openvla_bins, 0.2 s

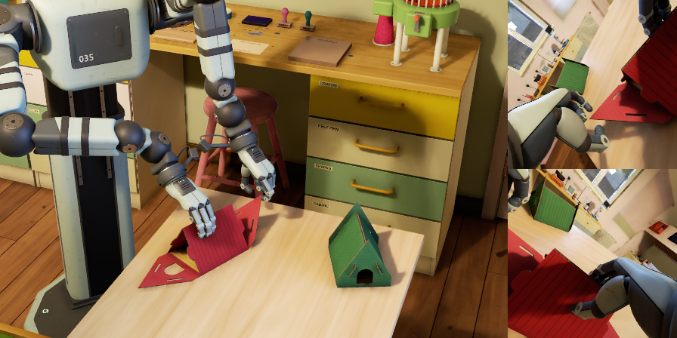R -105 125 1702, 23 89 40, 57 21 -79, 39, tips 12 6 105, 19 56 106, 3 58 105, -11 60 102. L 7 64 1809, 0 87 50, -71 -35 61, 18, tips 14 -18 91, 14 -61 92, 6 -36 63, -8 -34 55. Base. Camera 1046, 1 -86 -51

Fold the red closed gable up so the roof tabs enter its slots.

128 128 128 128 128 128 75 128 128 128 128 128 128 128 128 128 128 128 128 129 136 132 128 131 129 57 128 128 128 128 128 128 128 128 128 128 128 128 128 128 128
